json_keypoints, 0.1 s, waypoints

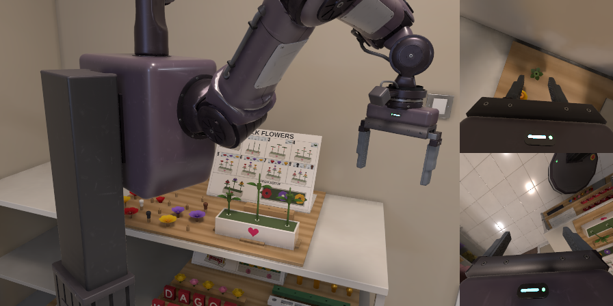R 290 -438 398, 0 0 -100, 0 100 0, 110. L 599 617 61, 26 23 -94, 66 -75 0, 50. Base. Camera -395 -692 622, 68 68 -29, 71 -70 3
{"right": {"points": [290.2, -438.1, 518.2, 290.1, -503.0, 398.2, 289.9, -373.0, 398.2]}, "left": {"points": [568.2, 590.0, 173.8, 622.1, 591.2, 61.1, 575.9, 643.5, 61.2]}, "base": [0.0, 0.0, 0.000]}

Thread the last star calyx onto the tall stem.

{"right": {"points": [290.2, -438.8, 517.9, 290.2, -503.7, 397.9, 290.0, -373.7, 397.9]}, "left": {"points": [570.6, 591.8, 166.1, 623.6, 593.7, 53.4, 579.2, 643.7, 53.2]}, "base": [0.2, -0.3, 0.001]}
